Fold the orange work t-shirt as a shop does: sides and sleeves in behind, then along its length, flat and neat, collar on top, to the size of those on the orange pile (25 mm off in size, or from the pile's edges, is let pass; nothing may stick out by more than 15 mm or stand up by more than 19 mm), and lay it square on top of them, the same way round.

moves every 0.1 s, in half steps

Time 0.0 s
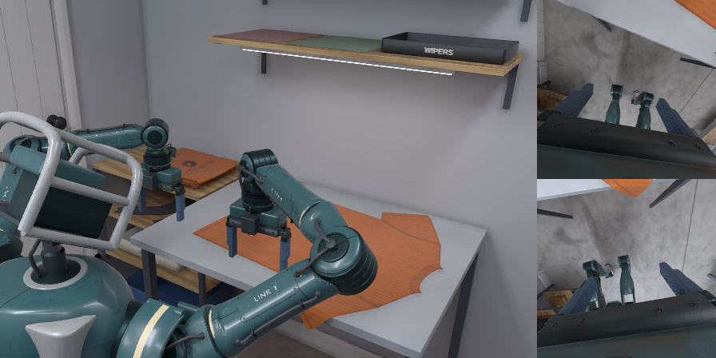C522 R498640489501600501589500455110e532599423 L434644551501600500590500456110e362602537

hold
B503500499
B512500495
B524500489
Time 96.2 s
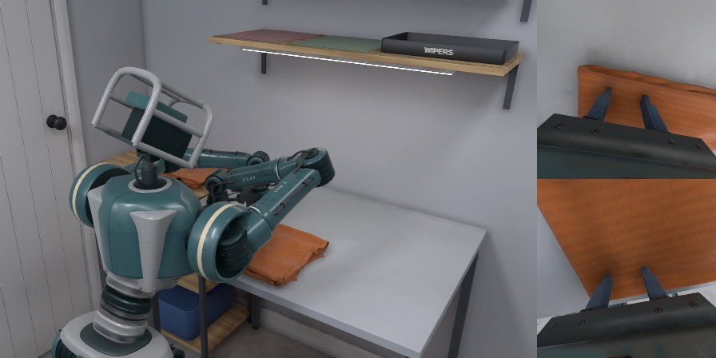C522 R467692590500600500582500443050e533614560 L495692631500600500582500443050e422640643

B500510501
B500511501
B500511501
B500511502
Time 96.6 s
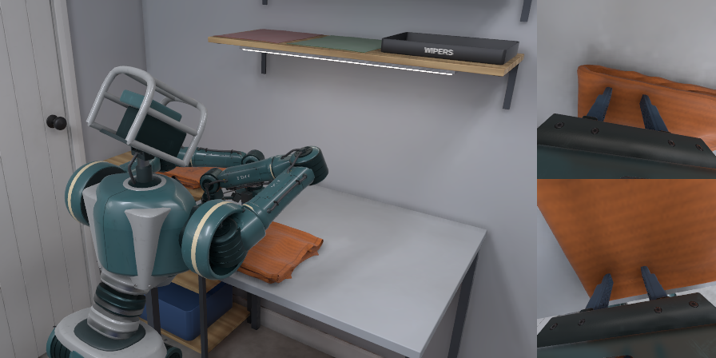C522 R463692592500600500583500444050e529614563 L491692634500600500582500443050e418640646

B500511502
B499511501
B499510501
B500510501
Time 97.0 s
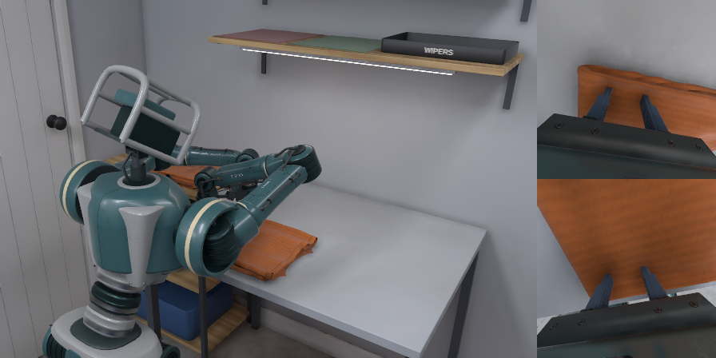C522 R459692595500600500583500444050e525614566 L487692636500600500583500444050e413640648

B500509501
B500509501
B500509501
B500508501
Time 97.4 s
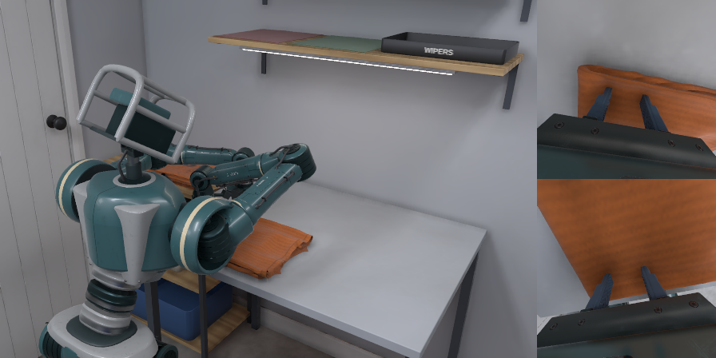C522 R455692597500600500583500444050e522614568 L483692639500600500583500444050e410640650

B500507501
B500506501
B500506501
B500505501
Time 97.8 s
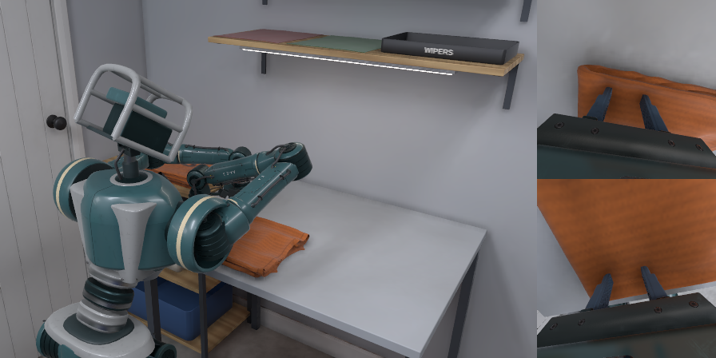C522 R453692599500600500583500444050e519614570 L481692641500600500583500444050e407640652

B500504500
B500503500
B500503500
hold
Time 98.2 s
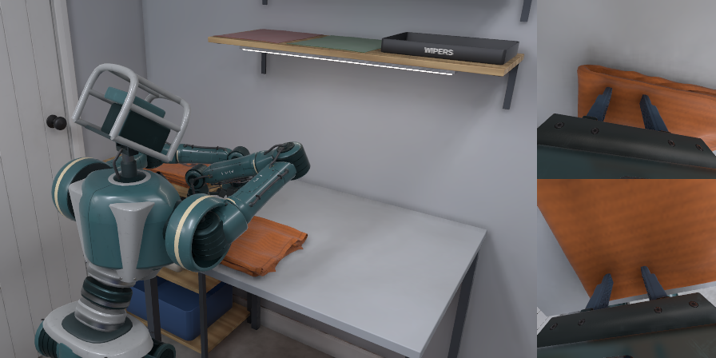C522 R452692600500600500583500444050e518614571 L480692641500600500583500444050e406640653

hold
hold
L500500500
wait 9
L500500500
hold
hold
hold
hold
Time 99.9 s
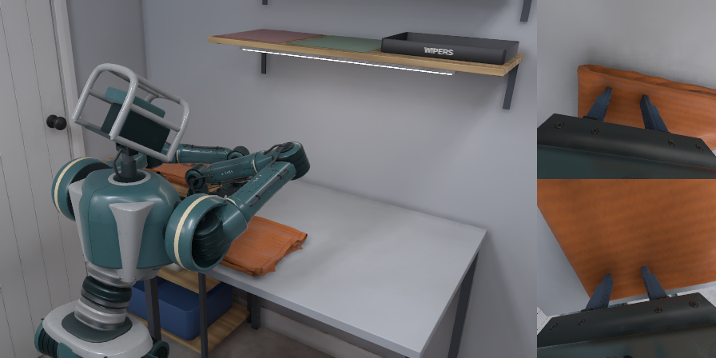C522 R452692600500600500583500444050e518614571 L480692641500600500583500444050e406640653

R491500505 L490500506
R479500512 L478500514
R467500520500498500500 L465502521500498500500
R459500526 L457502526
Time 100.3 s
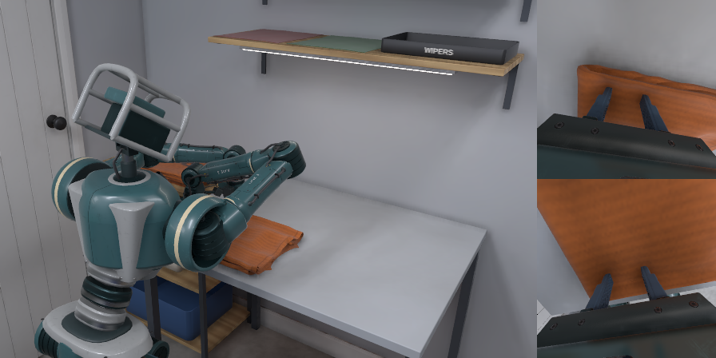C522 R448692602500600500583500445050e515614575 L475692644500600501583500445050e401640655

R456500529 L452502530
R453500529500498500500 L452500530500498500500
R455500527 L453500529
R456500529 L453500529
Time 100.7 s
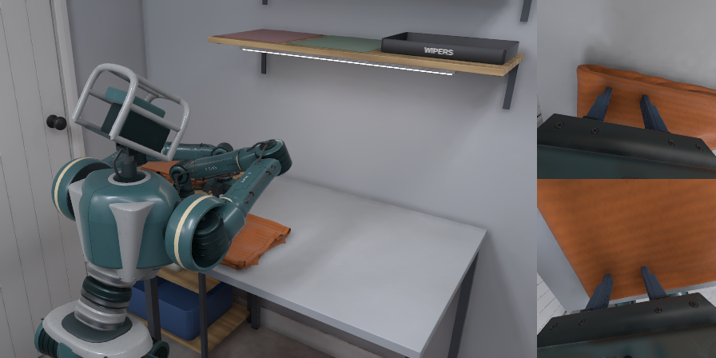C522 R438692608500600500584500446050e506616582 L465692650500600501584500446050e391641658

R456500529 L452502530498498501500
R455500527500498500500 L452502530e452498509
R455502527 L453500529e454494504
R456502529 L453500529500498500500e451498504
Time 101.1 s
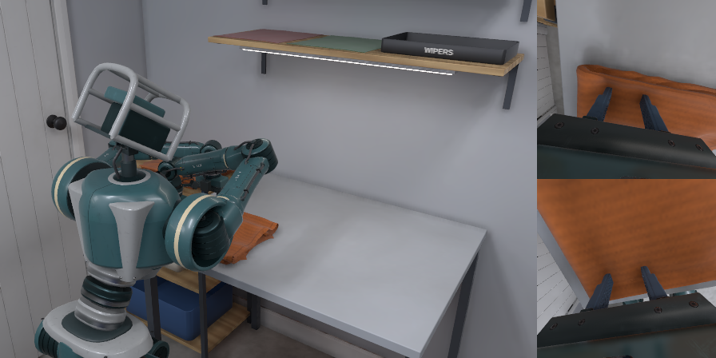C522 R428692614500600500585500447050e496617587 L455692656500600500584500446050e380641660

R456500529500498500500 L453502531e452502501
R458500528 L455502530e456502500
R465500521 L464500522e463500500
R473500515 L473500515e475498498
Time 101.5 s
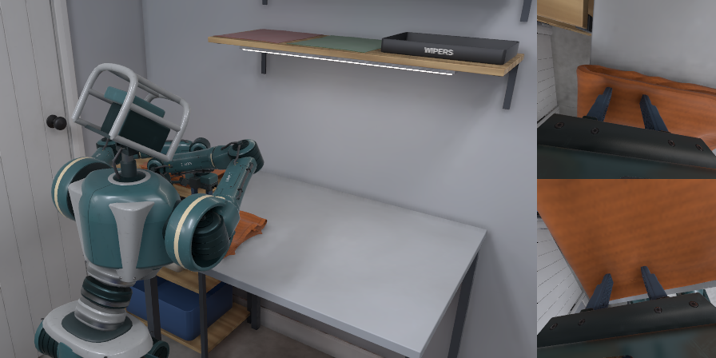C522 R420692620500600499585499447050e487619591 L445692662500600500585500447050e371641660

R486500509 L486500509
hold
R500500500 L498500501500498500500
L500502500
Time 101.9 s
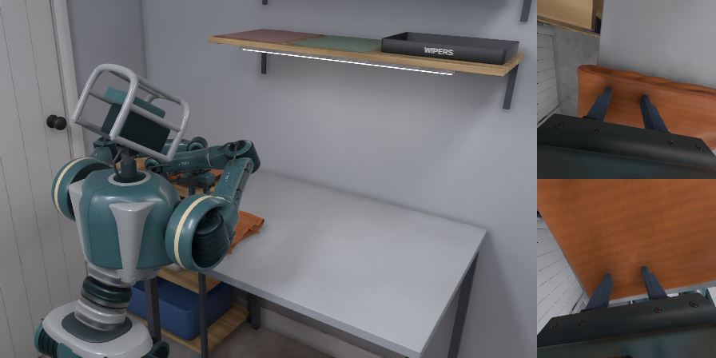C522 R418692621500600499585500447050e485620591 L444692663500600500585500448050e369641660

hold
hold
hold
hold
R495500504 L497500503500502500500
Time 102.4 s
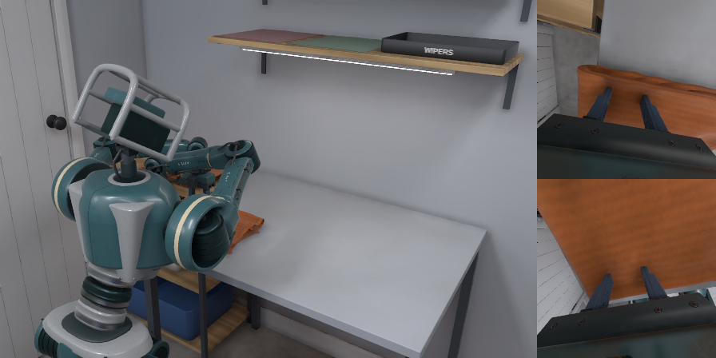C522 R418692621500600500585500447050e485620591 L444692663500600500585500448050e369641660

R491500508 L495500504
R489502509501502502500 L495500504500502500500
R491502508 L495500504501502502500
R491502508502502499500 L495500504501504502500
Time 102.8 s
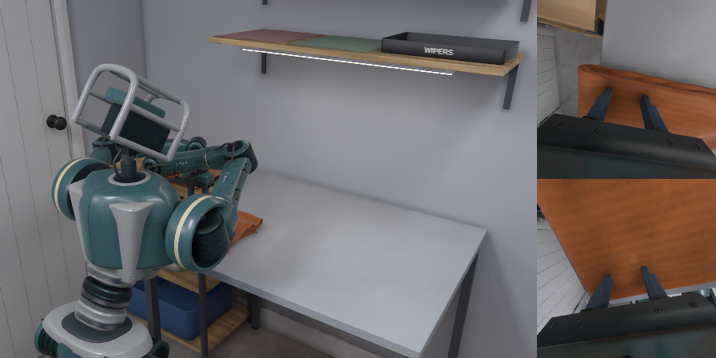C522 R416692622500600500585500447050e483620592 L443692664500600500584501446050e368641660

R490500506502502499500 L494502502
R494500505 L496502501
hold
hold
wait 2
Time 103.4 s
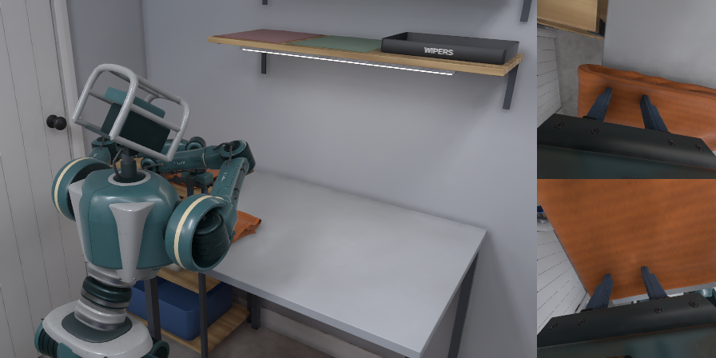C522 R414692623500600501584500446050e482620592 L442692664500600500584501445050e368641660

R502486499498500501503 L503484500500500500503
R504468499500498500507 L503470500499498498507
R510460499502496496500 L509462498500494494500
R514462498502492490504 L512462498504490489504
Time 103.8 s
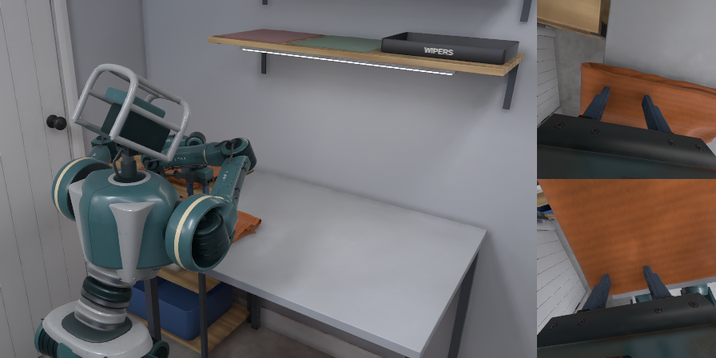C522 R416687623501600501585500447057e483618591 L443687664501600500585499447057e368639660

R519474497504490483500e489468491 L514472498507488484500
R519486497506488479504e478470492 L514486498508486478504
R522492498506486476500 L516492500508486475500
R529492497506486476504 L518494500508486475504
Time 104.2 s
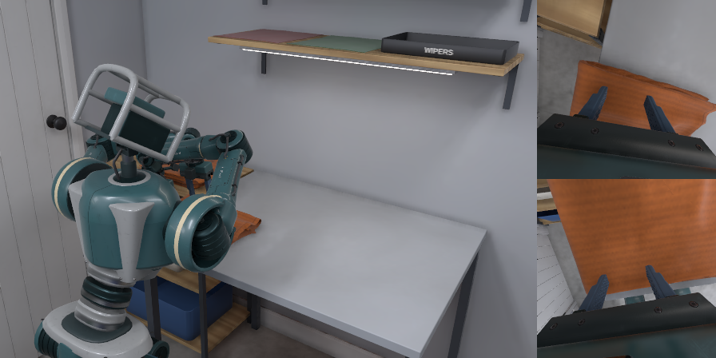C522 R420683622515599506588489455065e479612589 L446683664516598507589488455065e363639659

R533492496506486476500 L523492499509484477500
R535492495508486475504 L524492498509484477504
R539492493508484475500 L527492498511486475500
R542492494506484476504 L530492498509486474504
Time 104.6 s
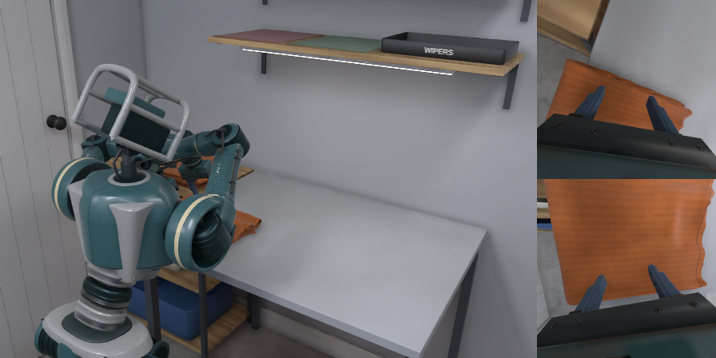C522 R427681621532594514590475464073e477607587 L451681664532593517590475464073e360640659

R546492493506486476500 L531490497508486475500
R549490490506486476504 L531490497509486477504e496502501
R551490489508486478500 L534490497511484475500e503500503
R553490489509486477504 L536490496511484475504
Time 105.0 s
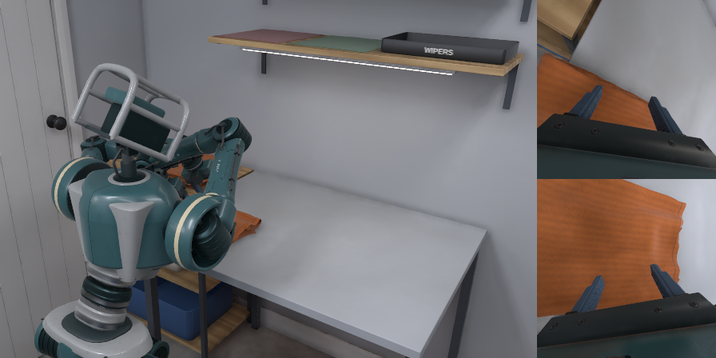C522 R438679619545586522588461472081e479602584 L458679663546584527588461472081e359641659

R555490491508486475500 L536492496509486477500
R556490489506486476504 L537492498509486477504
R558490488506486476500 L539492496508486475500
R559490487506486476504 L539490496509484474504
